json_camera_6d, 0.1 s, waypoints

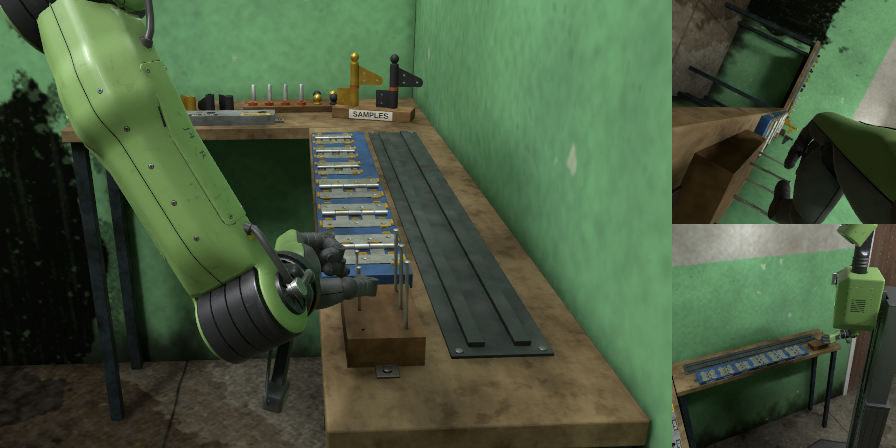R 25 53 752, 80 -1 61, -59 -27 77, 8, tips 18 31 106, 18 64 108, 7 43 74, -10 40 66. Base. Camera 406, 0 -93 -37
{"arm": {"position": [0.025, 0.053, 0.752], "rotation": [-0.153, 0.964, 0.217, -0.587, -0.266, 0.765], "gripper": 0.008, "thumb": [0.018, 0.031, 0.106], "index": [0.018, 0.064, 0.108], "middle": [0.007, 0.043, 0.074], "ring": [-0.010, 0.040, 0.066]}, "base": [0.000, 0.000, 0.000]}

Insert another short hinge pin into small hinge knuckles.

{"arm": {"position": [0.030, 0.052, 0.756], "rotation": [-0.153, 0.964, 0.217, -0.586, -0.265, 0.766], "gripper": 0.008, "thumb": [0.018, 0.031, 0.107], "index": [0.018, 0.063, 0.108], "middle": [0.007, 0.043, 0.073], "ring": [-0.010, 0.040, 0.066]}, "base": [0.000, 0.000, 0.000]}
